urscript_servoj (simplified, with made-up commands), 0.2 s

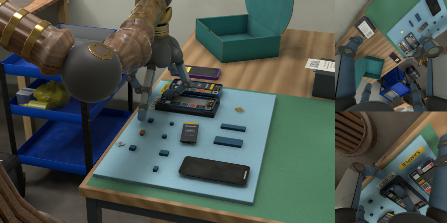R joints 9 64 -88 103 63 -97 96, 513 153 19, 3 1 -100, 100 -7 3, 36, tips 0 -31 163, 146 0 157, 0 24 156, -145 0 158. L joints -38 110 79 81 -108 -103 42, 737 284 449, 0 0 -100, 0 -100 0, 195, tips 0 110 179, 110 0 179, 0 -110 179, -110 0 179. Torso joints 338. Camera 794 -1040 629, -19 86 -47, 98 22 1
right: servoj([0.1534, 1.1126, -1.5432, 1.8047, 1.0969, -1.6937, 1.6785])
right: rq_move(208)
right: set_thumb([0.000, -0.031, 0.163])
right: set_index([0.146, 0.000, 0.157])
right: set_middle([0.000, 0.024, 0.156])
right: set_ring([-0.145, 0.000, 0.158])
left: servoj([-0.6598, 1.9167, 1.3735, 1.4169, -1.8916, -1.8059, 0.7409])
left: rq_move(0)
left: set_thumb([0.000, 0.110, 0.179])
left: set_index([0.110, 0.000, 0.179])
left: set_middle([0.000, -0.110, 0.179])
left: set_ring([-0.110, 0.000, 0.179])
set_torso([0.338])

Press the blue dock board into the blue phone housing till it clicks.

right: servoj([0.1644, 1.1316, -1.5358, 1.8075, 1.1459, -1.6990, 1.6246])
right: rq_move(199)
right: set_thumb([0.000, -0.023, 0.163])
right: set_index([0.146, 0.000, 0.158])
right: set_middle([0.000, 0.031, 0.166])
right: set_ring([-0.145, 0.000, 0.159])
left: servoj([-0.6586, 1.9184, 1.3727, 1.4127, -1.8925, -1.8081, 0.7430])
set_torso([0.337])
